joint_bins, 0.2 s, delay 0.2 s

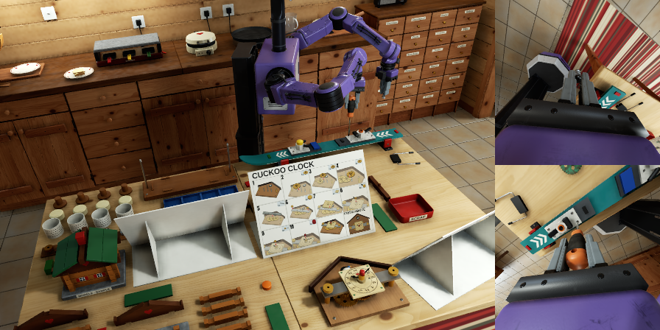R joints 106 48 88 126 66 116 127, 363 -129 227, 0 -3 -100, -100 -4 0, 33. L joints 117 29 56 88 -39 -87 -62, 535 141 168, 0 0 -100, 70 -71 0, 12. Torso joints 736. Base. Camera 246 -1825 1078, -17 80 -57, 98 17 -6

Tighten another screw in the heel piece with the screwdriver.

135 128 123 130 132 123 69 1 128 128 128 128 128 128 128 0 128 128 128 128
